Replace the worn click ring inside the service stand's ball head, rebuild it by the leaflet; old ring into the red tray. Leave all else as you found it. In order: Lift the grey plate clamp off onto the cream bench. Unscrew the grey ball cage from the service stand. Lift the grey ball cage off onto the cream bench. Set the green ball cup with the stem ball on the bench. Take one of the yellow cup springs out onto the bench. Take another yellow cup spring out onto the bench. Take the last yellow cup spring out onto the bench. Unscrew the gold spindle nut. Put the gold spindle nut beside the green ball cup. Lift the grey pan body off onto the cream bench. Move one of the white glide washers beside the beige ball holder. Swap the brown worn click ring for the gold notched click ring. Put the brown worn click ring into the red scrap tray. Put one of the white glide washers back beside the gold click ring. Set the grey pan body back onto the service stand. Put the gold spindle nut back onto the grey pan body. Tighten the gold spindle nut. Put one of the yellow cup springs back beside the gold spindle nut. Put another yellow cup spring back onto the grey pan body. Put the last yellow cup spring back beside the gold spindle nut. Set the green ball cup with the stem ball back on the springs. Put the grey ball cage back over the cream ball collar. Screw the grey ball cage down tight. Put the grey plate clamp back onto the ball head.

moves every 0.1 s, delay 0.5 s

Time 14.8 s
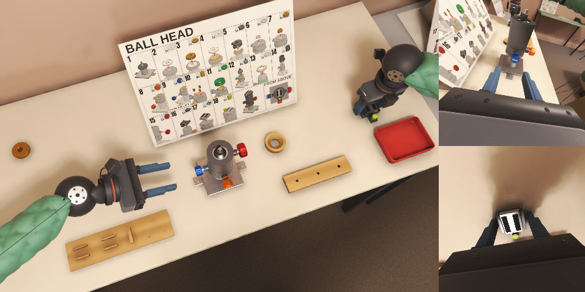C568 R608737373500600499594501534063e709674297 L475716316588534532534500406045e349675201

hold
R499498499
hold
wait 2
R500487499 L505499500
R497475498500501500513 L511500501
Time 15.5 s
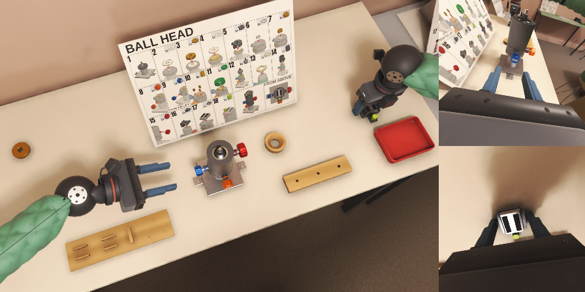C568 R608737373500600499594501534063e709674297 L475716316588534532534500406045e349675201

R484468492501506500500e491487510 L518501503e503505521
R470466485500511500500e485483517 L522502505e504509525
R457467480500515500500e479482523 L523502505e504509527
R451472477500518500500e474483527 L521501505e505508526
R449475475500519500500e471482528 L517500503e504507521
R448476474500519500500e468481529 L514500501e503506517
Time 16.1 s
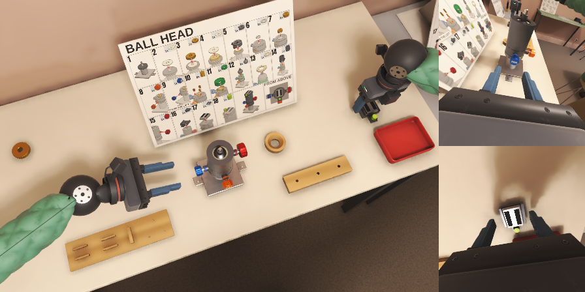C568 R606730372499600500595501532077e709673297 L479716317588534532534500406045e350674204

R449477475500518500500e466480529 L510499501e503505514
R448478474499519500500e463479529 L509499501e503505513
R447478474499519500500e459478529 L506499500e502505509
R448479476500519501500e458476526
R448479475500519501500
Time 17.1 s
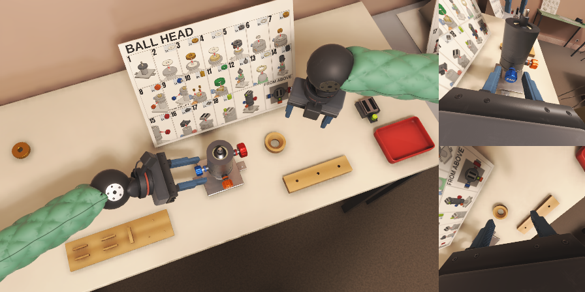C568 R553704348500600500594500465076e679650322 L493718321589534532534500406045e352679219

R449485475500519501500e446479511
R452488476500518501500e447481509
R465497482499513500500e460489507
R481505490500508500500
R494505496500504501500 L502499500
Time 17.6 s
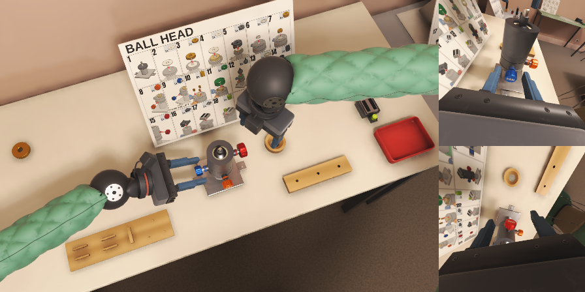C568 R523694334500600500574500433076e652634332 L493718321589534532534500406045e352679219

R500501498
R501499499
hold
hold
hold
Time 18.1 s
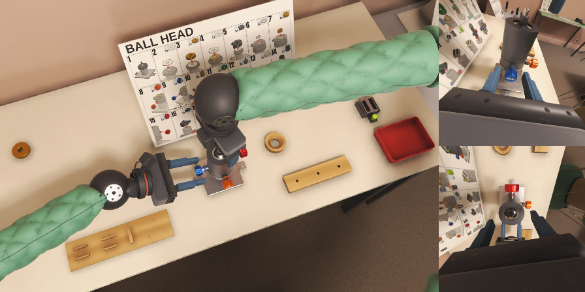C568 R504693325501600500556500417076e629625335 L493718321589534532534500406045e353678219

hold
hold
hold
hold
R503499499
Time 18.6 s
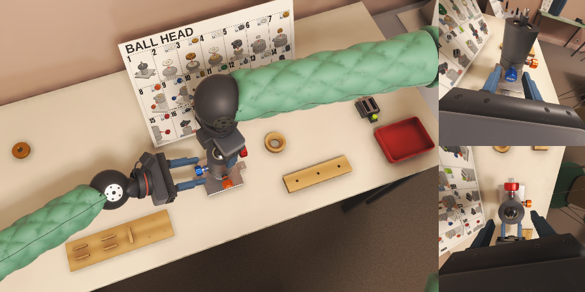C568 R503693324500600500555500417076e629625335 L493718321589534532534500406045e352679219

hold
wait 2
R501505500
R502511501
R502515500
R502515500
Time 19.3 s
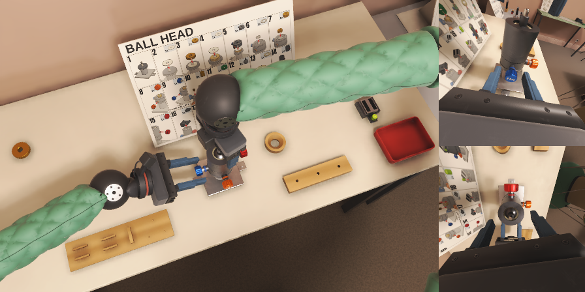C568 R504693324500600500555500417076e629625335 L493718321589534532534500406045e352678219

R501513499500499500500
R501509499
hold
R501500499501500500472 L501498499500500501473
R501499499
L502499499
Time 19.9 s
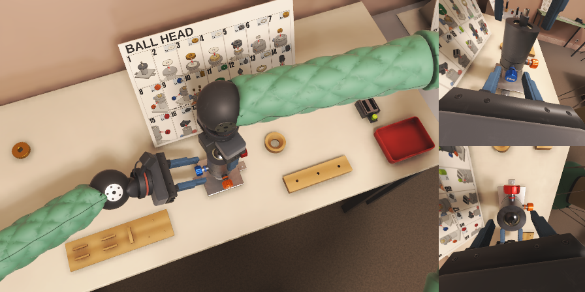C568 R504699325500600500555500417076e629628337 L493718321589534532534500406045e352678219

hold
hold
hold
L502499499500500500495
hold
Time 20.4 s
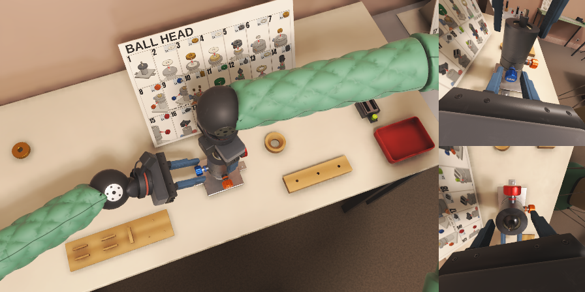C568 R504702325500600500556500417068e628629337 L493718321588535532534500406026e353678219

hold
R502499499500486501500
R502499499500470501500e499513506
R502499499500457500500
R502499499500447500500
R502499499500444500500e498525510
R502499499499443500500
R502499499499444500500e498522508
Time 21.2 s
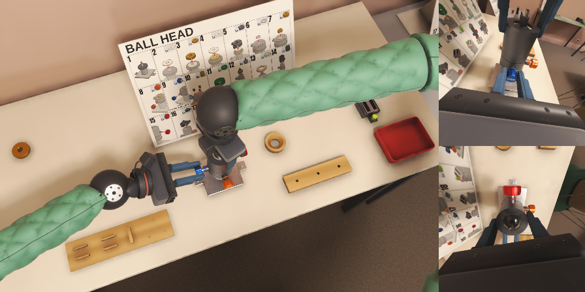C568 R504702325500600500562500422061e629631338 L493718321588534532534500406022e353678219

R502499499500445500500
R502499499500444500500e497522508
R502499499500443500500
R503499499500443500500e497519506
R503499499500444500500
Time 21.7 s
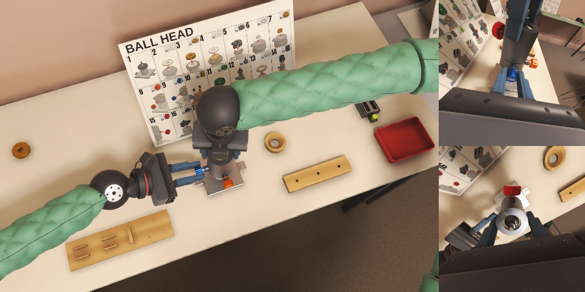C568 R504702325500600500600500506061e629640342 L493718321588534532534500406022e353678219

R503499499500443500500
R503499499500443500500e496519505
R502499499500444500500
R502499499500444499500
R503499500500443499500e496518505
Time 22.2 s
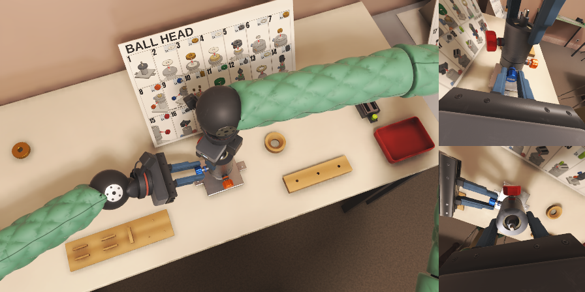C568 R504702325500600500545500590061e628649345 L493718321588534532534500406022e353678219

R503499500500444500500
R503499500500446500500e496515503
R502499500500445499500
R502499500500446499500
R502499500500447500500e496515503
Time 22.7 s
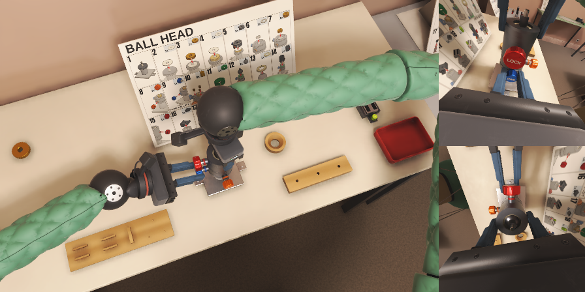C568 R504702325500600500443499582061e628659347 L493718321588534532534500406022e353678219

R502499500500448500500
R502499500500446500500
R502499500500447500500e495513502
R502499500500446500500
R502499499500453500500
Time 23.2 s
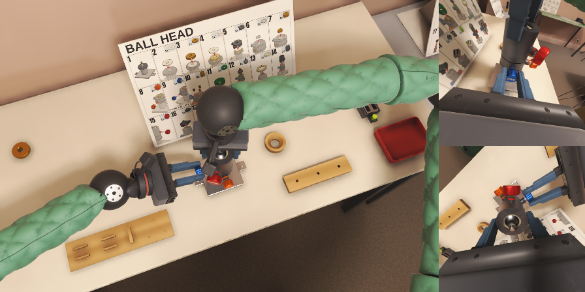C568 R504702325500600500400500492061e626666348 L493718321588534532534500406022e353678219

R502499499500461500510
R502499499500474500500e498506501
R502499499500489500500
R501498499500506500500
R501499499500522500500
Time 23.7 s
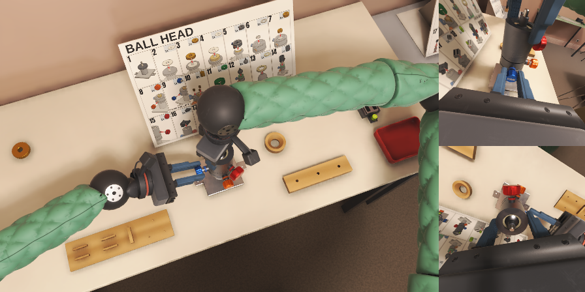C568 R504702325500600500454500411061e625672349 L493718321588534532534500406022e353678219

R501498500500536500500
R501498499500547500500e500491499
R501499499500552500500
R501498499500554500500
R501499500500556500500e501492499
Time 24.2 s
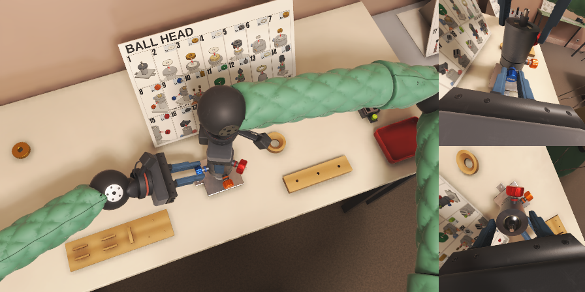C568 R504702325500600500487500401071e625674350 L493718321588534532534500406022e352678219

R501498500500555500500
R501498499500555500500e500488498
R501499499500554500500
R501498499500553500500
R501499499500554500500e500489498
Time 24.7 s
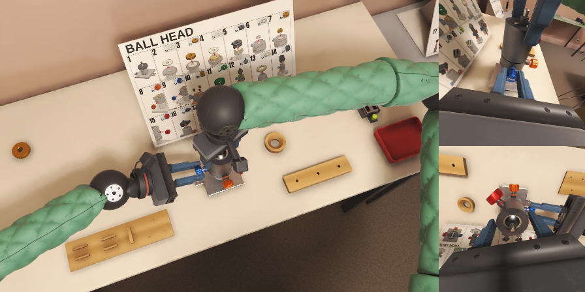C568 R504702325500600500416500446071e625669349 L493718321588534532534500406022e352678219

R501498499500555500500
R501498499500555500500
R502499499500554500500e500490498
R501499499500554500500
R501498499500554500500e500486497
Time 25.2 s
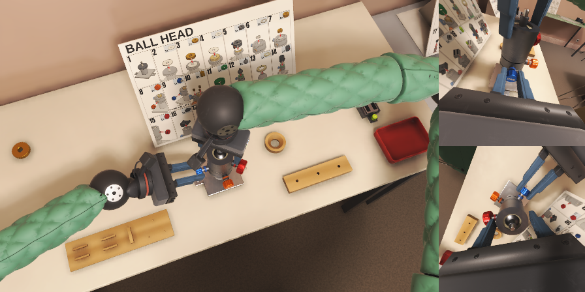C568 R504702325500600500410500544071e627662348 L493718321588534532534500406022e352678219

R501498499500554500500
R501498499500554500500
R501499499500554500500e499487497
R501499499500554501500
R501498499500554500500e499486496
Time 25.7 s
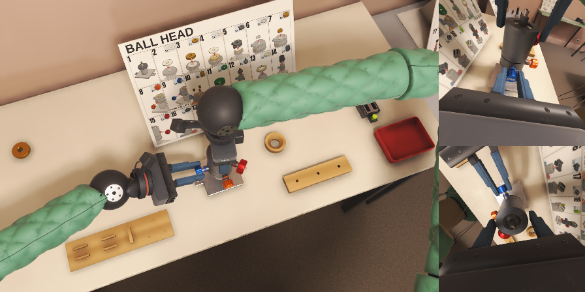C568 R504702325500600500494500600071e628654346 L493718321588534532534500406022e352678219

R502499500500548500500
R501498500500541500478
R501498499500526500500
R501498499500511500500
hold
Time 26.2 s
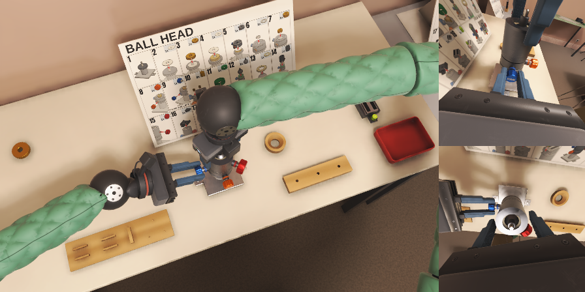C568 R504702325500600500583500555071e629645343 L493718321588534532534500406022e352678219

hold
hold
R502498499500486501500e498505502
R502498499500470501500
R502498499500458500500
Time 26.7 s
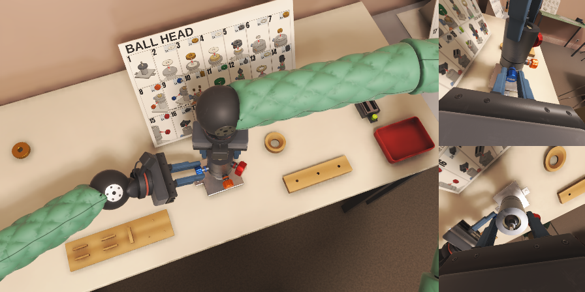C568 R504702325501600500600499498061e629640342 L493718321588534532534500406022e352678219

R501498499500450500500e497519507
R501498499500446501500
R501498499500445501500e498520506
R502498499500446500500
R502498499499446500500e497519506
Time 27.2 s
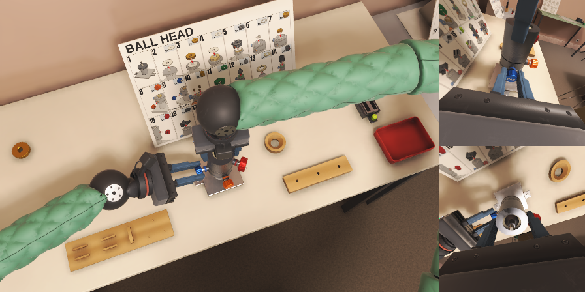C568 R504702325500600500596500527061e629641342 L493718321588534532534500406022e353678219

R502498499499445500500
R502498499500445500500
R502498499500446500500e496517504
R501498499499446500500
R502498499499446500500
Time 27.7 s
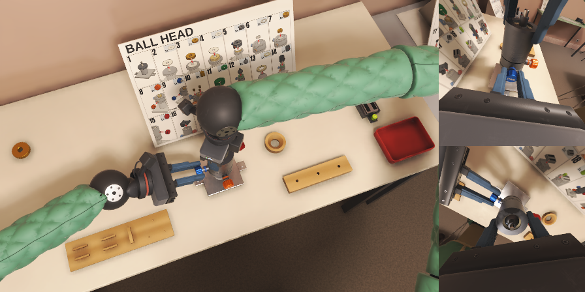C568 R504702325500600501527499596061e628650345 L493718321588534532534500406022e352678219

R502498499500446500500e496516504
R502498499500446500500
R502498499500445500500e495515503
R502498499500445500500
R502498499500446500500e496516503
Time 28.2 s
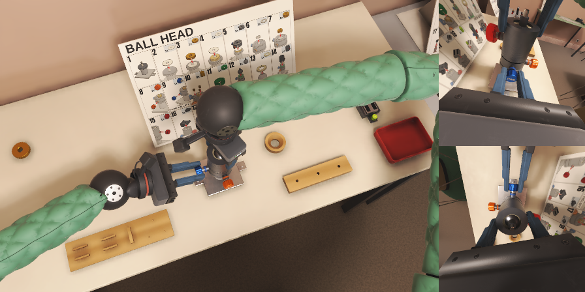C568 R504702325500600500430500572061e627659347 L493718321588534532534500406022e353678219

R502498499500445500500
R502498499500446500500e495513502
R502498499500447500500
R502498499500448500500
R502498499500455500500e496513502
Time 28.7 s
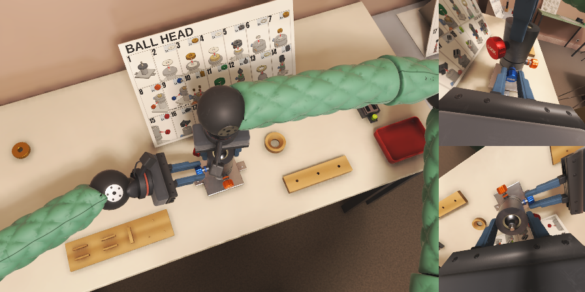C568 R504702325499600500403500476061e626666348 L493718321588534532534500406022e353678219

R502498499500464500510
R502498499500480500509
hold
R501499499
R500499499500502500500
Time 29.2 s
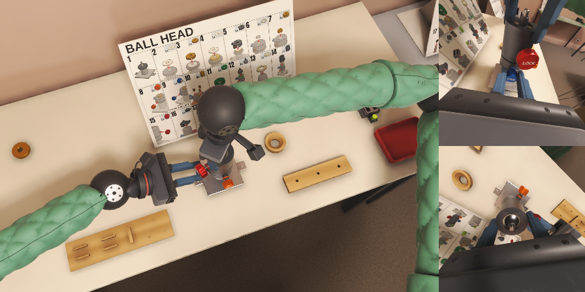C568 R504702325500600500468500405061e625673349 L493718321588534532534500406022e353678219

R500499499500514500500
R501499499500528500500e501496500
R502499499500541500500
R502499499500550500500e502492499
R501499499500554500500
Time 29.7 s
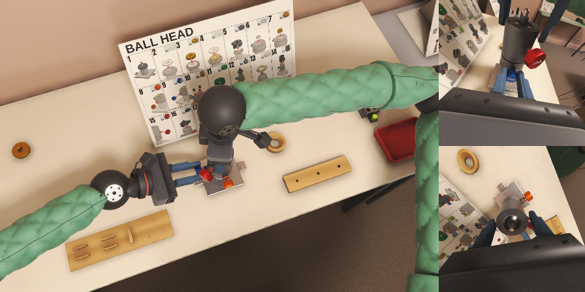C568 R504702325500600500492500400070e624675350 L493718321588534532534500406022e353678219

R501497500500555500500e501488498
R501498500500554500500
R501498499500555500500
R501499499500554500500e501491499
R501499499500554500500
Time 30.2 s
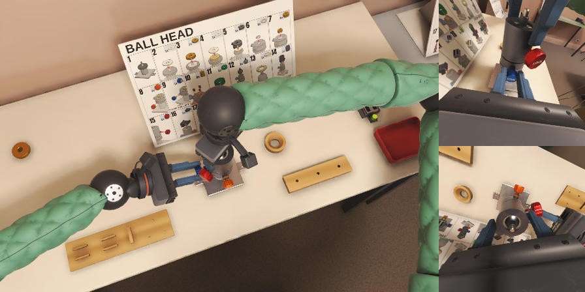C568 R504702325500600500430500429070e625671349 L493718321588534532534500406022e352678219

R501498499500554500500e500488498
R502499500500554500500
R501498500500555500500
R501499499500554500500e499489498
R501498499500554500500
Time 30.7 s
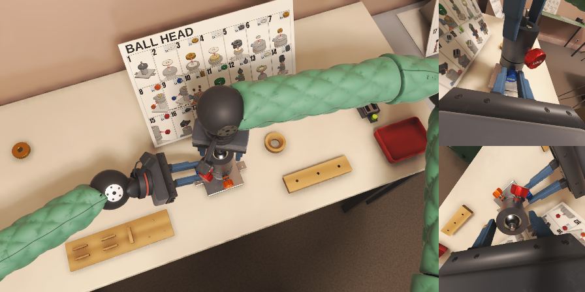C568 R504702325500600500403500524070e626664348 L493718321588534532534500406022e352678219

R501498499500554501500e501488497
R501499499500554500500
R501498499500554500500e498487497
R501498499500555500500
R502498499500554500500e501488497
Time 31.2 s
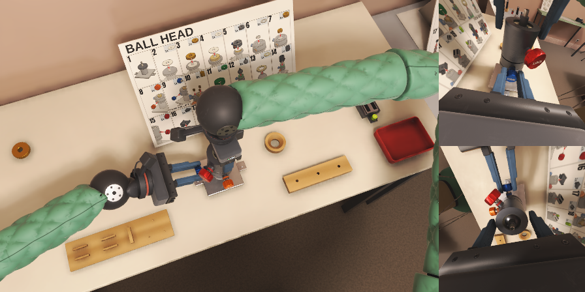C568 R504702325500600500472500596070e627657346 L493718321588534532534500406022e352678219

R501499499500555501500
R501499499500554501500e499487496
R501499499500546500500
R501498499500534500478
R501498500500520500500
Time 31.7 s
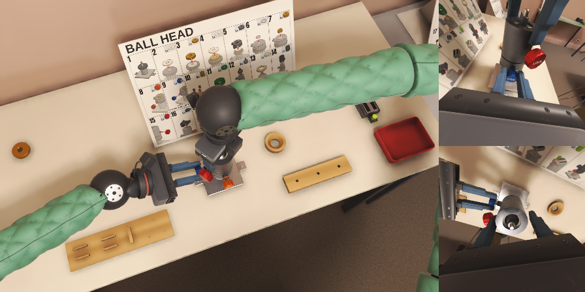C568 R504702325500600500568500574070e628648344 L493718321588534532534500406022e352678219

hold
hold
R502499499500497500500
R502498499500486500500e498505502
R502498500500472500500
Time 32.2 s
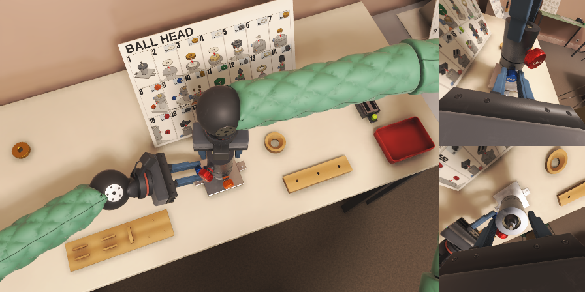C568 R504702325500600500600500500061e629640342 L493718321588534532534500406022e352678219

R502498500500459500500
R502498500500450500500e497519507
R501498499500446500500
R501498499500445500500e496517506
R501498499500444501500
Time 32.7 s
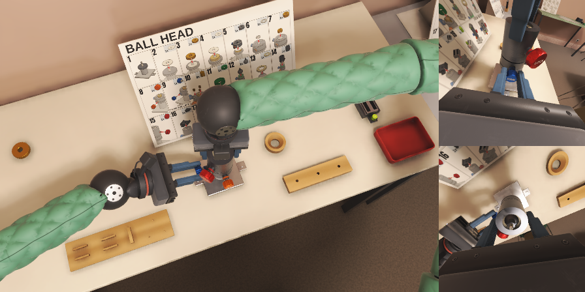C568 R504702325500600500599500512061e629640342 L493718321588534532534500406022e353678219

R501498499500445501500
R501498499500445500500e498519506
R501498499500445500500
R501498499500446500500e497518505
R501498499500445500500
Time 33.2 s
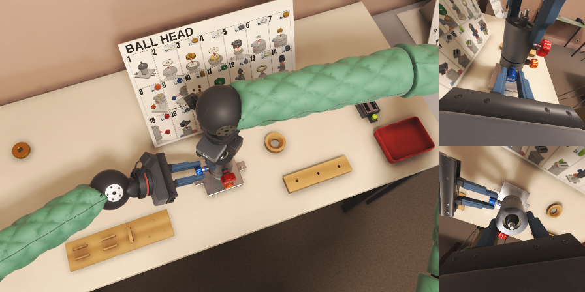C568 R504702325500600500546500589061e628649344 L493718321588534532534500406022e352678219

R501498499500445500500e497516504
R501498499499445501500
R501498498499446500500e498517504
R502498498500446500500
R502498498500445500500e496515503 L501499499
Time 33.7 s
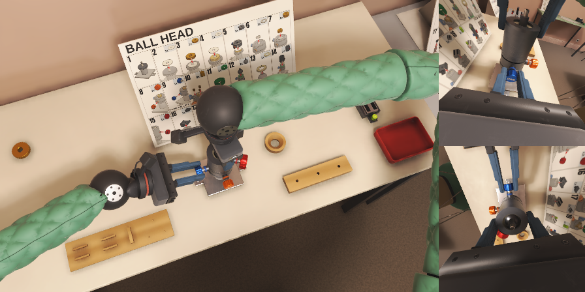C568 R504702325500600500447500585061e627657347 L493718321588534532534500406022e352678219

R502498499500445500500
R502498499500446500500e497516503
R502498499500445500500
R502498499500445500500e496513502
R502498499500446500500
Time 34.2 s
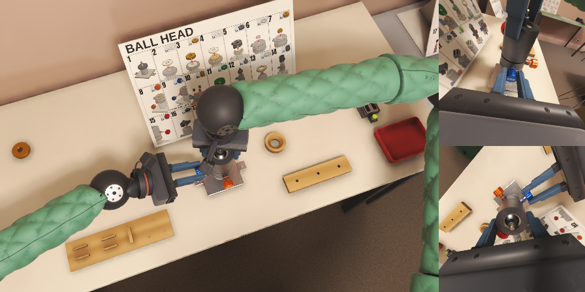C568 R504702325500600500400500497061e626665348 L493718321588534532534500406022e352678219

R502498499500454500500
R502498499500465500510
R502499499500480500509
hold
hold
